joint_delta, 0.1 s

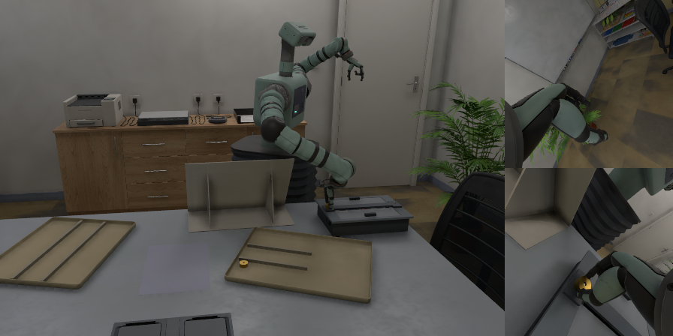R joints 34 78 -58 94 -86 84 44, 325 -360 92, 0 1 -100, -50 87 1, 10, tips 11 24 104, 13 56 106, 6 36 56. L joints -59 81 97 121 137 -100 46, 261 463 489, 0 0 -100, -100 0 0, 34, tips 12 -7 105, 12 -72 105, 5 -37 62. Torso joints 297. Base. Camera 632 -1883 742, -36 88 -31, 92 38 0

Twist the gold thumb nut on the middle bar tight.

R483508514508515471531490t505532485i506466483m500500498 L500500500500500500500499t500501500i500499500m500500500 B500500500
